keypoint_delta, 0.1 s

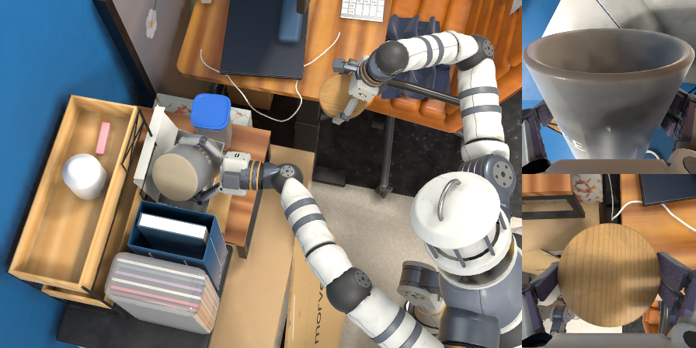R 146 1377 724, -36 93 10, 26 0 97, 113. L -215 1299 520, -99 4 14, -8 71 -70, 110. Camera 2205, -3 93 36, 100 3 0

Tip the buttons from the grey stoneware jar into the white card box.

R501499500505500522493500477 L502497503500482510499518489
